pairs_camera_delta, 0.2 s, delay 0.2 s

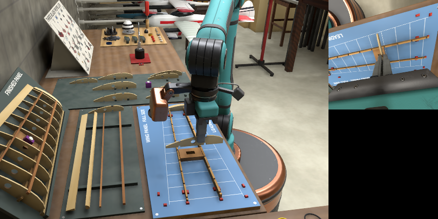R 97 73 821, 0 87 50, 15 49 -86, 2. Camera 538, 0 -87 -49

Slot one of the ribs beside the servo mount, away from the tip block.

position x=+1 y=+30 z=+9 rotation rx=-0.4 ry=+0.1 rz=+0.0 grip=-2
